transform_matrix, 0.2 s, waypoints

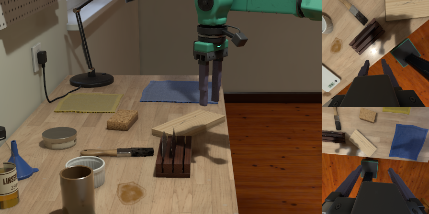R 525 -99 338, 0 0 -100, 0 -100 0, 80. L 536 261 170, 3 1 -100, -60 -80 -2, 36. Camera 554 1473 546, 8 -95 -31, -100 -7 -2
right matrix: 1.000 0.000 -0.001 0.525 0.000 -1.000 -0.001 -0.099 -0.001 0.001 -1.000 0.338; gripper: 0.080
left matrix: 0.800 -0.600 0.025 0.536 -0.600 -0.800 0.012 0.261 0.013 -0.025 -1.000 0.170; gripper: 0.036

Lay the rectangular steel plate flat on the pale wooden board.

right matrix: 1.000 -0.001 0.000 0.524 -0.001 -1.000 0.000 -0.099 0.000 0.000 -1.000 0.338
left matrix: 0.568 -0.821 0.054 0.570 -0.823 -0.568 0.018 0.256 0.016 -0.055 -0.998 0.159; gripper: 0.025
